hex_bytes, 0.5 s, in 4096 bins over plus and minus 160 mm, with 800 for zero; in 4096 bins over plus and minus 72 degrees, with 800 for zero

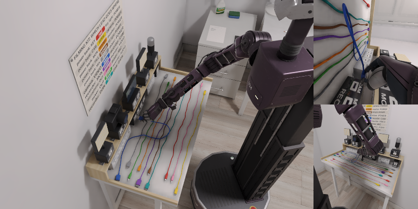R -73 1200 866, -79 59 16, -26 -8 -96, 3, tips 11 34 103, 14 60 108, 5 38 53, -8 35 48, -17 32 45. Base. Camera 2048, 0 78 62, 100 0 0

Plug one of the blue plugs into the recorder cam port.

82C79182875D807858FFF800800800800800800800800800800800800800800800800800800
